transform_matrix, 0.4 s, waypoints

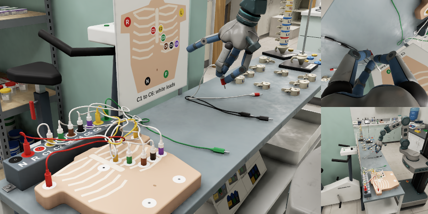R 502 -208 170, 37 4 -93, 92 10 37, 126, tips 0 -27 162, 10 0 154, 0 119 142, -10 0 154. Base. Camera 35 651 459, 58 -72 -39, -78 -63 0
matrix: -0.103 0.924 0.369 0.502 0.995 0.096 0.039 -0.208 0.001 0.371 -0.928 0.170; gripper: 0.126; thumb: 0.000 -0.027 0.162; index: 0.010 0.000 0.154; middle: 0.000 0.119 0.142; ring: -0.010 0.000 0.154
base: 0.000 0.000 0.000

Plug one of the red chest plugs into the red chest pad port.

matrix: -0.021 0.889 0.458 0.513 1.000 0.016 0.014 -0.105 0.006 0.458 -0.889 0.174; gripper: 0.125; thumb: 0.000 -0.025 0.162; index: 0.000 0.000 0.149; ring: 0.000 0.000 0.149
base: 0.000 0.000 0.001
